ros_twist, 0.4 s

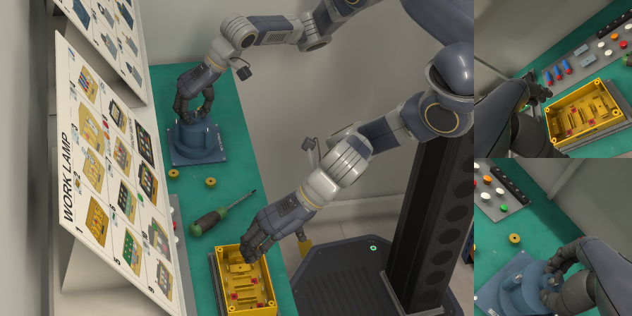R 474 -217 882, 0 0 -100, 99 12 0, 19, tips 16 30 124, 25 64 125, 6 63 125, -10 42 56, -22 42 51. L 426 247 939, 0 0 -100, -100 0 0, 96, tips 15 12 123, 21 -106 124, 4 -106 125, -13 -107 122, -28 -104 102. Base. Camera 794 1168 2146, -21 -68 -70, -96 27 3

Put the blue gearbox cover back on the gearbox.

right_twist: {linear: {x: -0.001, y: -0.001, z: 0.009}, angular: {x: 0.00, y: 0.00, z: -0.02}}
right_gripper: {position: 0.006}
right_thumb: {thumb_x: -0.004, thumb_y: -0.052, thumb_z: 0.015}
right_index: {index_x: 0.006, index_y: 0.032, index_z: 0.010}
right_middle: {middle_x: 0.000, middle_y: 0.023, middle_z: 0.008}
right_ring: {ring_x: 0.001, ring_y: -0.003, ring_z: 0.001}
right_little: {little_x: 0.000, little_y: 0.000, little_z: 0.000}
left_twist: {linear: {x: 0.000, y: 0.000, z: 0.000}, angular: {x: 0.00, y: 0.00, z: 0.00}}
left_gripper: {position: 0.096}
left_thumb: {thumb_x: 0.000, thumb_y: 0.000, thumb_z: 0.000}
left_index: {index_x: 0.000, index_y: 0.000, index_z: 0.000}
left_middle: {middle_x: 0.000, middle_y: 0.000, middle_z: 0.000}
left_ring: {ring_x: 0.000, ring_y: 0.000, ring_z: 0.000}
left_little: {little_x: 0.000, little_y: 0.000, little_z: 0.000}
cmd_vel: {linear: {x: 0.000, y: 0.000}, angular: {z: 0.000}}
